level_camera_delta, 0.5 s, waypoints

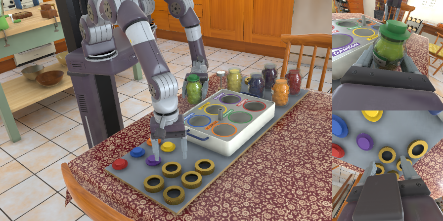R -42 580 782, 0 100 1, 100 0 -1, 71. L 57 587 1184, -21 17 -96, -98 0 21, 71. Base. Camera 660, -5 48 88, 100 10 0

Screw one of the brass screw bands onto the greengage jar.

R499552500500499500500 L500499500500500500487 B500500500
